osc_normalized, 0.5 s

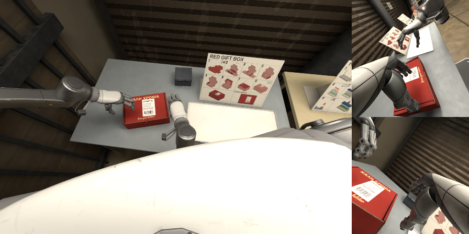R 451 -79 174, 53 -2 -85, 85 -3 53, 89, tips 10 -2 134, 25 104 135, 6 104 135, -12 104 132. L 489 174 193, -4 -3 -100, -10 99 -3, 83, tips 11 -2 134, 25 -100 135, 7 -101 135, -12 -101 132. Base. Head -14 65. Camera 114 -13 806, 41 -10 -91, -24 -97 0

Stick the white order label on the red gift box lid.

[0.000, 0.001, 0.000, 0.000, 0.000, 0.000, -0.72, 0.000, 0.000, 0.000, 0.000, 0.000, 0.000, 0.000, 0.000, 0.000, 0.000, 0.000, 0.000, -0.024, 0.282, 0.121, 0.000, 0.000, 0.000, -0.62, 0.000, 0.000, 0.000, 0.000, 0.000, 0.000, 0.000, 0.000, 0.000, 0.000, 0.000, 0.000, 0.000, 0.000, 0.000, 0.000, 0.000]
